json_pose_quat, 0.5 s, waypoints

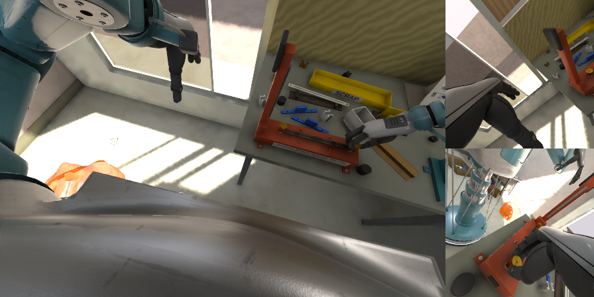R 456 -346 882, 0 0 -100, -9 100 0, 17, tips 16 28 124, 24 60 125, 6 60 124. L 387 158 1107, 0 0 -100, -100 0 0, 96, tips 15 12 123, 21 -106 124, 4 -106 125. Base. Camera 121 15 1361, 42 10 -90, 24 -97 0
{"right": {"position": [0.456, -0.346, 0.882], "rotation": [0.001, 0.043, -0.999, -0.001], "gripper": 0.017, "thumb": [0.016, 0.028, 0.124], "index": [0.024, 0.060, 0.125], "middle": [0.006, 0.060, 0.124]}, "left": {"position": [0.387, 0.158, 1.107], "rotation": [0.000, -0.707, 0.707, 0.000], "gripper": 0.096, "thumb": [0.015, 0.012, 0.123], "index": [0.021, -0.106, 0.124], "middle": [0.004, -0.106, 0.125]}, "base": [0.000, 0.000, 0.000]}

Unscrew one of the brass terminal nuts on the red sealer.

{"right": {"position": [0.456, -0.347, 0.883], "rotation": [-0.002, 0.566, -0.824, -0.002], "gripper": 0.002, "thumb": [0.015, 0.043, 0.120], "index": [0.022, 0.051, 0.122], "middle": [0.006, 0.053, 0.121]}}
